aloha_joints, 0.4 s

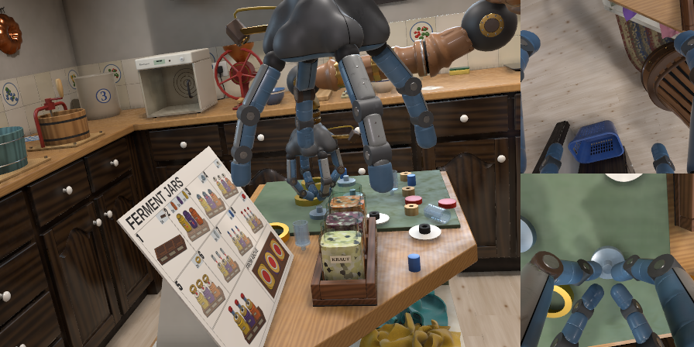R joints 19 7 11 79 -1 -86 -35, 526 -478 70, 0 1 -100, 100 9 0, 23, tips 0 -23 176, 20 0 175, 0 20 175, -20 0 175. L joints -12 27 10 89 -5 -116 90, 712 191 345, 0 0 -100, 0 -100 0, 195, tips 0 110 179, 110 0 179, 0 -110 179, -110 0 179. Torso joints 690. Base. Camera 912 736 491, -19 -94 -26, -96 24 -14
[-0.207, 0.473, 0.180, 1.555, -0.092, -2.017, 1.578, 1.00, 0.000, 0.110, 0.179, 0.110, 0.000, 0.179, 0.000, -0.110, 0.179, -0.110, 0.000, 0.179, 0.331, 0.121, 0.188, 1.375, -0.013, -1.497, -0.603, 0.12, 0.000, -0.023, 0.176, 0.020, 0.000, 0.175, 0.000, 0.020, 0.175, -0.020, 0.000, 0.175, 0.690, 0.000, 0.000, 0.000]

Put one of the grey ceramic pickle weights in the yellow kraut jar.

[-0.207, 0.474, 0.180, 1.554, -0.092, -2.018, 1.578, 1.00, 0.000, 0.110, 0.179, 0.110, 0.000, 0.179, 0.000, -0.110, 0.179, -0.110, 0.000, 0.179, 0.331, 0.118, 0.187, 1.371, -0.018, -1.483, -0.600, 0.19, 0.000, -0.028, 0.179, 0.028, 0.000, 0.179, 0.000, 0.029, 0.179, -0.029, 0.000, 0.179, 0.690, 0.000, 0.000, 0.000]
